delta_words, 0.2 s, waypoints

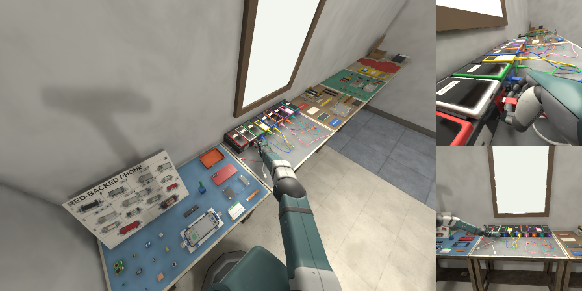R 269 805 697, -47 66 59, 80 4 60, 3, tips 15 34 106, 18 59 111, 7 45 63. Base. Head 52 50. Camera 826, 0 77 64, 100 0 0

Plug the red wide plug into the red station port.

R left 7 away 5 tipaway 0 close 3t506526481i507471475m500500500
